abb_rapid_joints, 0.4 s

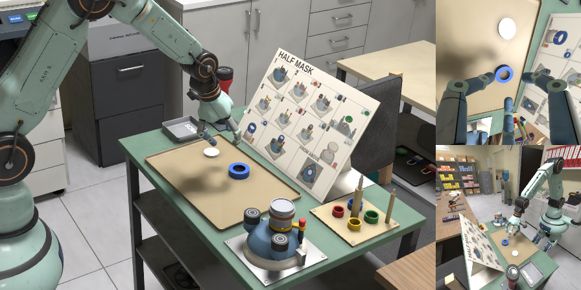R joints -3 21 105 -1 24 22, 548 27 121, 36 1 -93, 89 -32 34, 54, tips 0 -35 147, 30 17 146, -30 18 146. Torso joints 243. Base. Camera -190 -1086 896, 46 72 -52, 85 -52 3
MoveAbsJ [-2.8,20.6,104.9,-1.5,24.2,22.4], vmax, fine, tool0;
g_MoveTo 54.3;
Set_thumb [0.0,-35.3,146.9];
Set_index [30.4,17.3,146.2];
Set_middle [-30.3,17.9,146.4];
Set_torso [242.9];
Set_base [0.0,0.0,0.0];

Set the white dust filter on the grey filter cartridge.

MoveAbsJ [-9.5,30.9,89.8,-2.4,40.4,-0.7], vmax, fine, tool0;
g_MoveTo 55.1;
Set_thumb [0.0,-36.1,146.4];
Set_index [30.6,17.3,146.2];
Set_middle [-30.6,18.2,146.4];
